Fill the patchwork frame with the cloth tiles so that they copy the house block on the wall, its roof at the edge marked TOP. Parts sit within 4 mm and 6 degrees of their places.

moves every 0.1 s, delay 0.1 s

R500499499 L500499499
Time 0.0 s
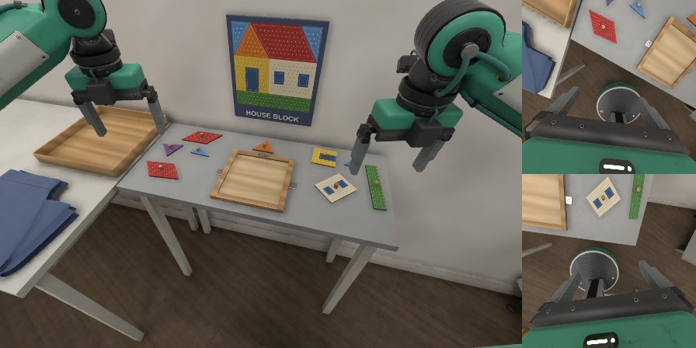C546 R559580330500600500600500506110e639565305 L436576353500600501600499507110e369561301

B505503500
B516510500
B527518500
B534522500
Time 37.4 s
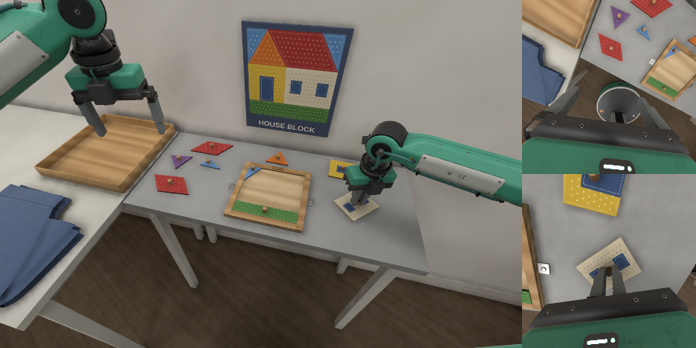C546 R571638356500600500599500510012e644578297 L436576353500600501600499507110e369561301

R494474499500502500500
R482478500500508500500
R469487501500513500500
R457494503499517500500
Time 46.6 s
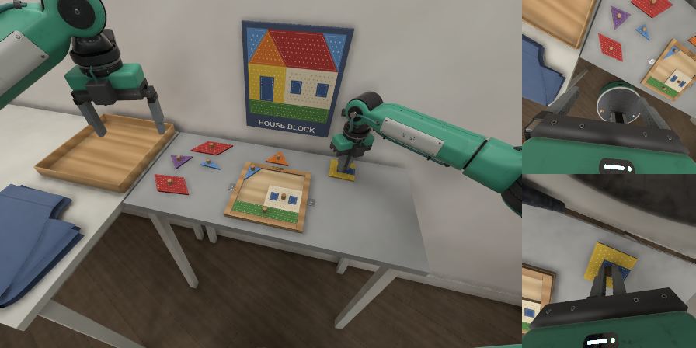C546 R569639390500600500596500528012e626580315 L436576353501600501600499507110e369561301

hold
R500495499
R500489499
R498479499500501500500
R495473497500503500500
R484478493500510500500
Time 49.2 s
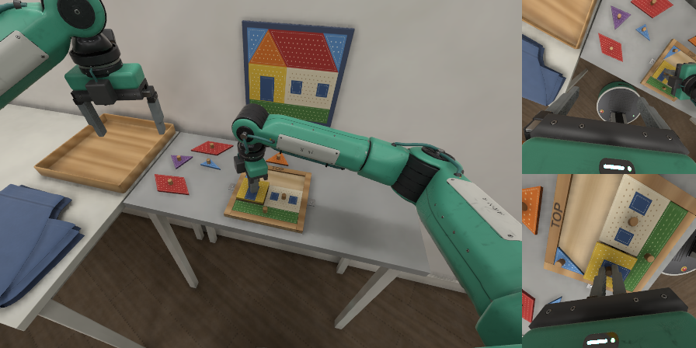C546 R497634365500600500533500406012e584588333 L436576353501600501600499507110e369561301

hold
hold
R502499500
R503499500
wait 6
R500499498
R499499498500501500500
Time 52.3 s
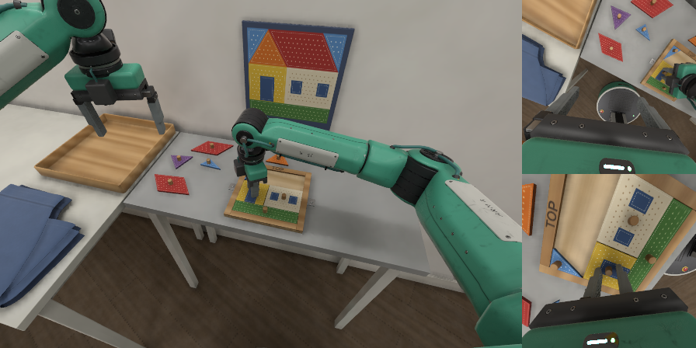C546 R497636365501600500532500405027e584589332 L436576353501600501600499507110e369561301

R504479505500497500500
R510483516500492500500
R517492528501487500500
R523498538501483500500
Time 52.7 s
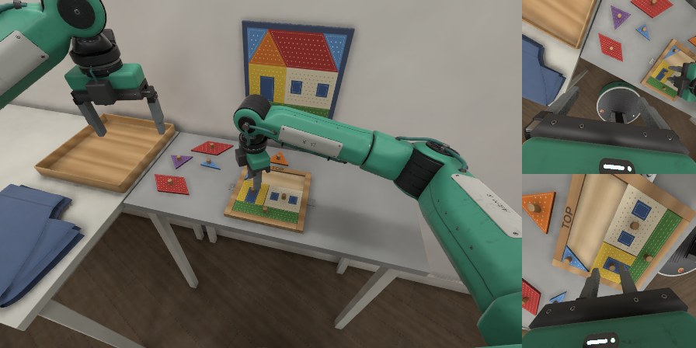C546 R500629370500600500541500409036e586584334 L436576353501600501600499507110e370561301

R527499544500479500500
R528499546500478501500
R528499546501478501500
R526500543501479500500
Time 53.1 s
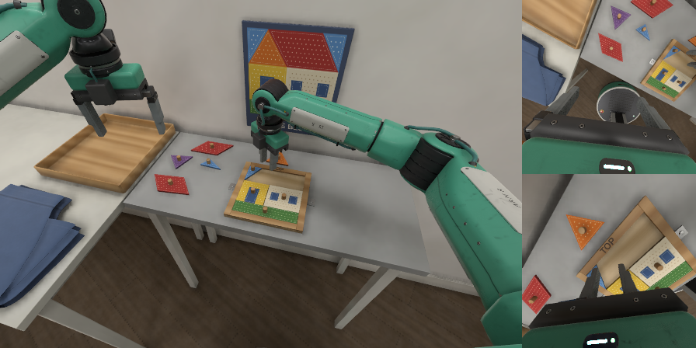C546 R511629390499600499567500426036e586579334 L436576353501600501600499507110e369561301

R522502537501482500500
R515502525501488500500
R508502513501494500500
R503501504501497500500
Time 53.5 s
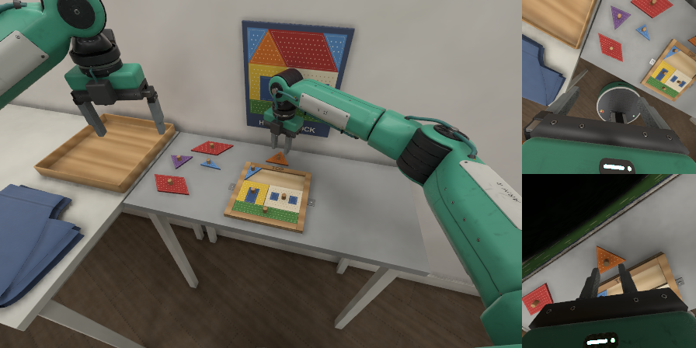C546 R519630404499600499582500443036e583577335 L436576353501600501600499507110e369561301

hold
hold
hold
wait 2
R500499499
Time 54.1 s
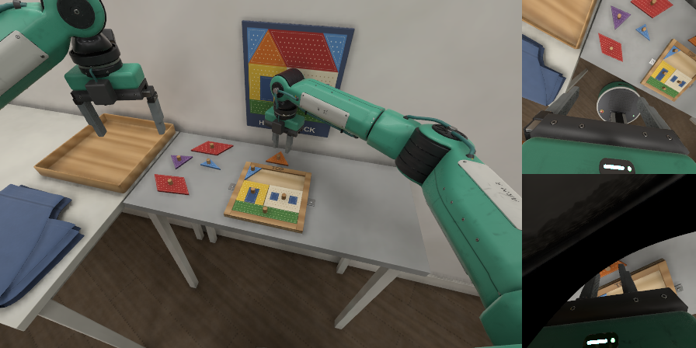C546 R520630404500600500583500444036e584577335 L436576353501600501600499507110e369561301

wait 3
R497503497
R494507495
R496514496
R499518498
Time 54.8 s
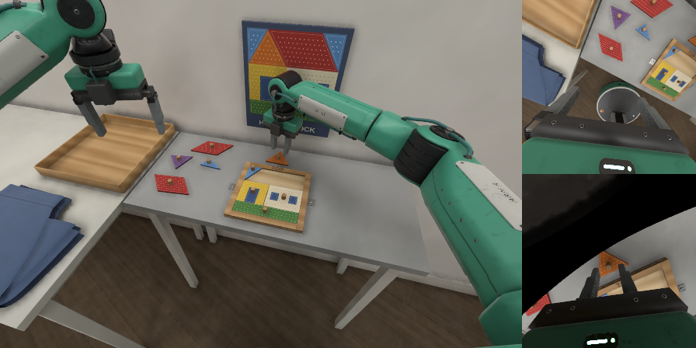C546 R518632404500600500583500444036e583578335 L436576353501600501600499507110e369561301

R500516499
R500510499
hold
hold
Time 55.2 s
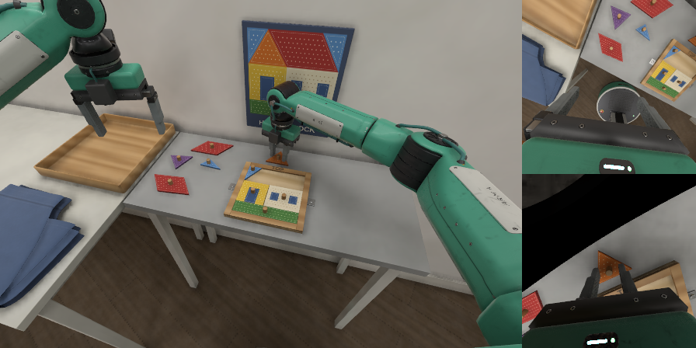C546 R518639403500600500583500444036e582581335 L436576353501600501600499507110e369561301

R501499499500500500464
R501499499
hold
hold
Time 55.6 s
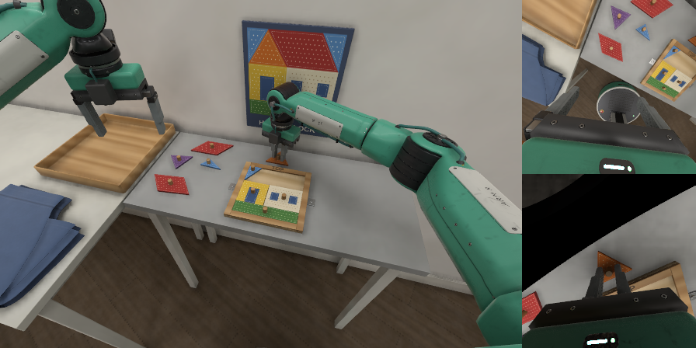C546 R518639403500600500583500444012e582581335 L436576353501600501600499507110e369561301

hold
hold
R501495499
R500490499
R499481497
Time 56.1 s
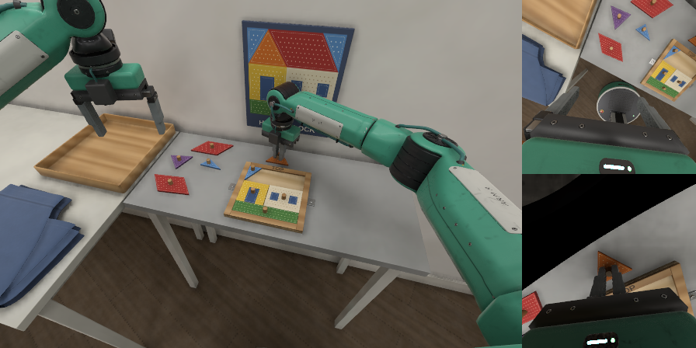C546 R518638403500600500583500444012e582580335 L436576353501600501600499507110e369561301

R497475493
R491477484
R484484475
R478493466500499500500
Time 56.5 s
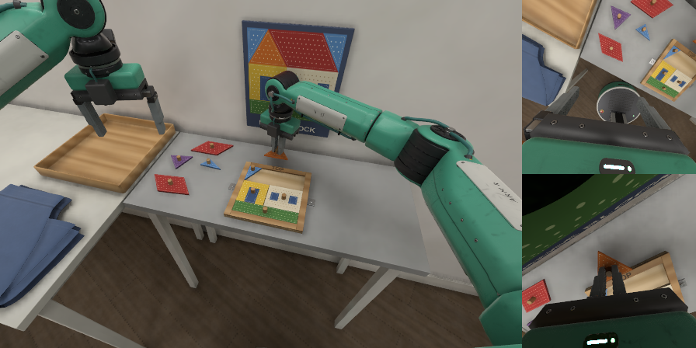C546 R514629399500600500583500444012e584577335 L436576353501600501600499507110e369561301

R474498461
R476503463
R480506470500499500500
R488510481
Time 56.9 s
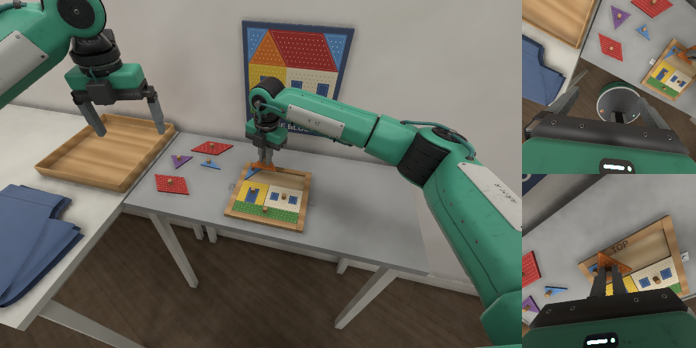C546 R504629384500600501584500445012e584580335 L436576353501600501600499507110e369561301

R495513491
R499510496
R500505499
hold
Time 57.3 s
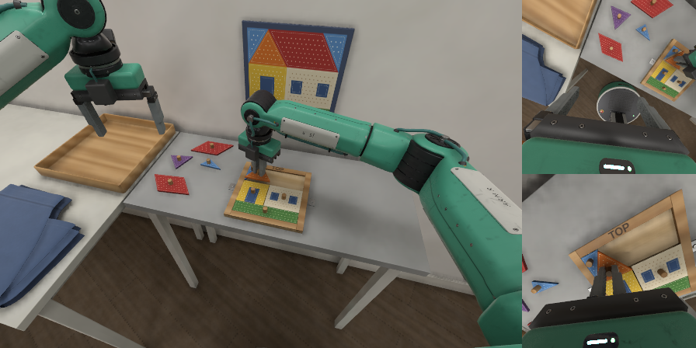C546 R501634380500600500584500446012e583582334 L436576353501600501600499507110e369561301

R501500499
hold
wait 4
R500500500
R500501500500501500500
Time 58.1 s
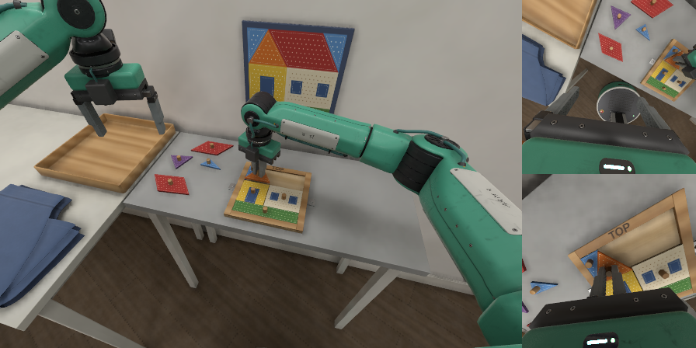C546 R501634380500600501584500446012e583582334 L436576353501600501600499507110e369561301

R501502499
R501503499
R500504499
R500504499
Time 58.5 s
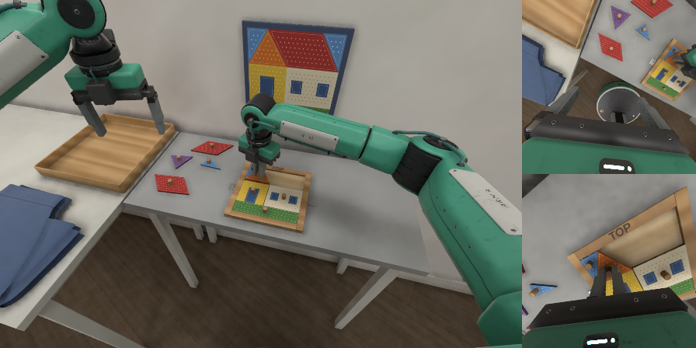C546 R501636380500600501583500445012e583583334 L436576353501600501600499507110e369561301

R500503499
hold
R500500498
hold
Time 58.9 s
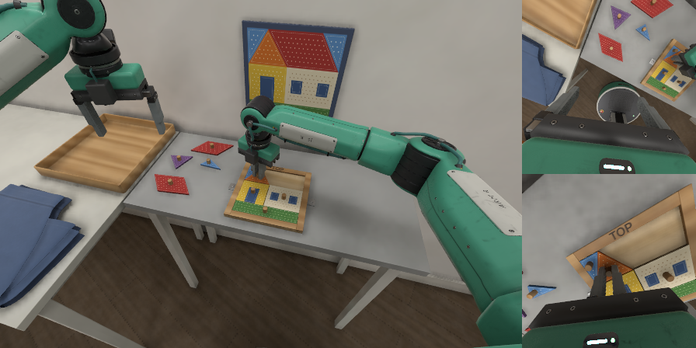C546 R501637380500600501583500445012e583583334 L436576353501600501600499507110e369561301

hold
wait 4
R501499499500499500515
hold
hold
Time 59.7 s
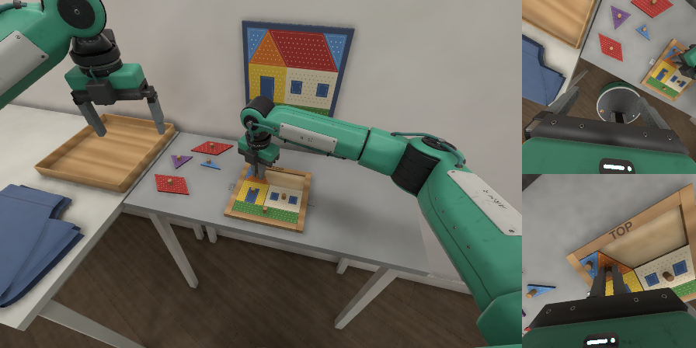C546 R501637380500600500584500446027e583583334 L436576353501600501600499507110e369561301

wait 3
R500498499 L501502500500501500460
R501495499 L501506503500502500460e499497500
R502488499e498499501 L500516508500504500460e497492497
R505481497e499501501 L499525514500506500460e497490497
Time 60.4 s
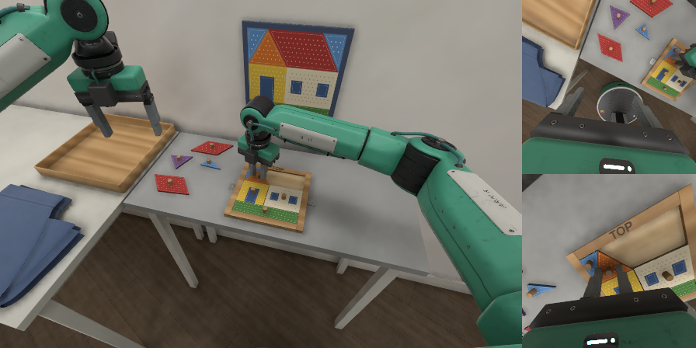C546 R501636380500600500584500446027e583583334 L437579354501600500600499504070e369559300

R511473494e510491500 L498534519500508500474e500492498
R518468490 L498539522500509500500e503502503
R526464486 L498541522500510500500e506513507
R532465482 L499542522501510500500e508518508
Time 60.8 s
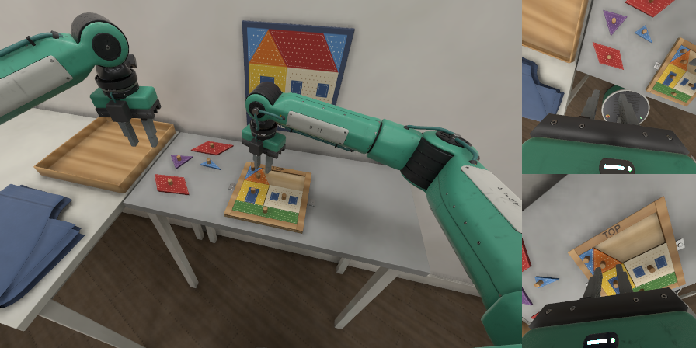C546 R506624377500600501584501446027e591578333 L435595363500600500600500492036e369560301

R536467481 L499542521501510500500e509520508
R537471480 L499543519500509501500e510520508
R536480480 L500542513500506500500e508519506
R536489480499501499500e533491486 L500541508501503500500e505519503
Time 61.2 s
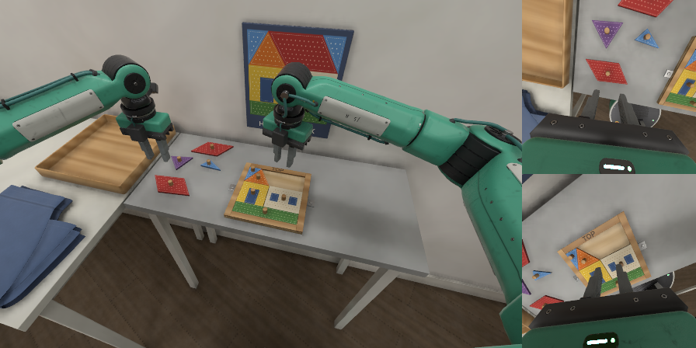C546 R522611369499600501584501446027e607574328 L434615372500600499598500478036e372569303

R536494480e534486484 L500536503e503515501
R536497480e534491481 L501530500
R536499479e533496479 L500519499
R536500479e532500477 L500510499
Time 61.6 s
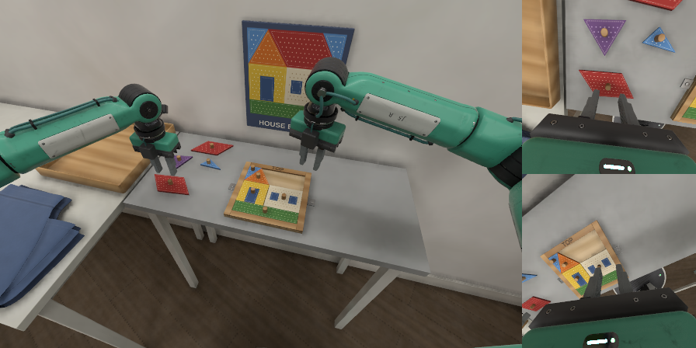C546 R535608362500600501583500445027e619569322 L434628374500600500597500476036e373572303

R535499480
R535499480
R535499480
R535499481
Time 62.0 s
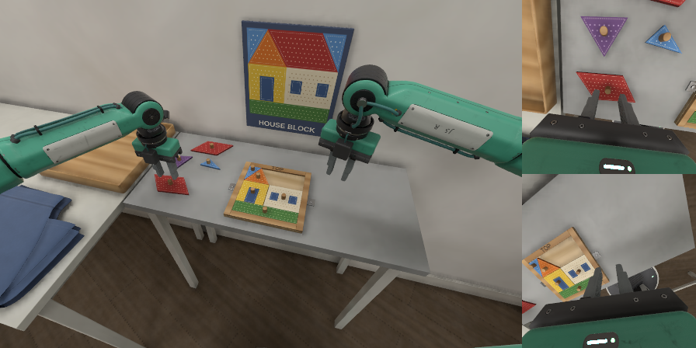C546 R551608353500600501583500445027e633569311 L434631374500600500597500476036e373573303

R535499481
R535500480
R534500480
R533499481
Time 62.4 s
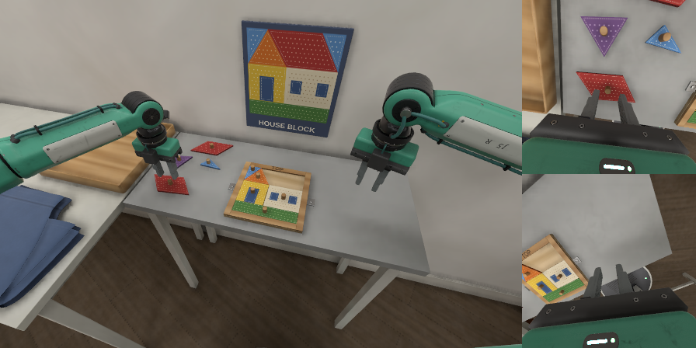C546 R569608344500600501583500445027e648568293 L434631374500600500597500476036e373573303

R528499485
R520499488
R512499492
R506499496
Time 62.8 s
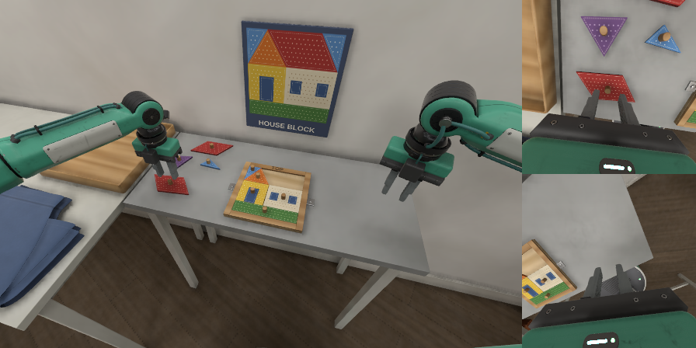C546 R580608338500600500583500445027e654566283 L434631374500600500597500476036e373573303

hold
hold
hold
L500499499500501500500
hold
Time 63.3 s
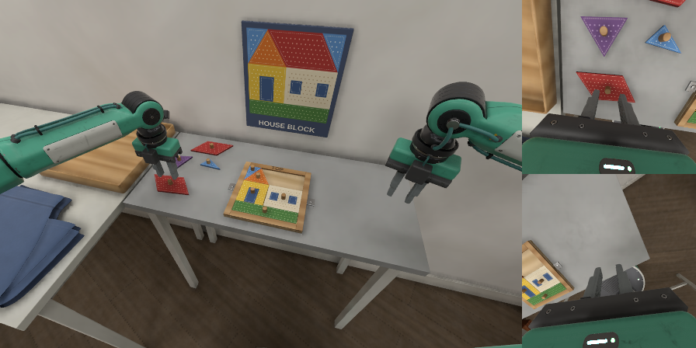C546 R581608338500600500583500445027e655566282 L434631374500600500597500476036e373573303

R499499499
hold
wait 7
L499499498
hold
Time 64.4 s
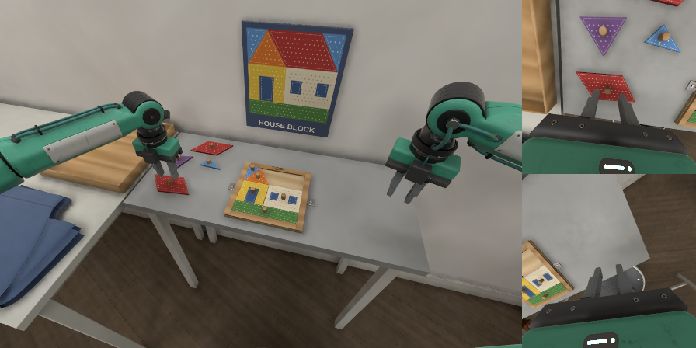C546 R581608338500600500583500445027e655566282 L434631374500600500597500476036e373573303

hold
L500499499
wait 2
L499502500
L498506501
L498513500
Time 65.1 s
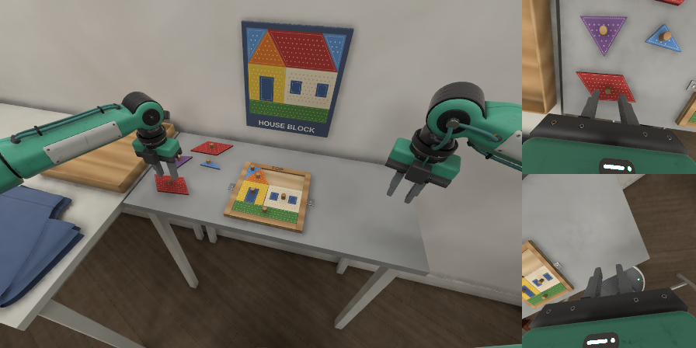C546 R581608338500600500583500445027e654566282 L434632374500600500597500476036e373574303

L499517499
L500514499
L500508499
hold
